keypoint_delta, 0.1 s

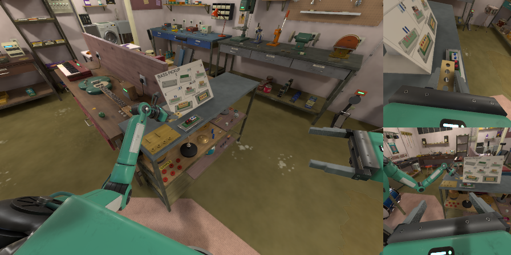R 329 290 243, -83 26 49, 48 -10 87, 110. L -103 502 655, 65 55 53, 63 0 -78, 35. Base. Camera 1446, 0 67 74, 100 0 0

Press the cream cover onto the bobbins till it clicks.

R500500500500500500500500500 L556508505489500519495499502 B500500500
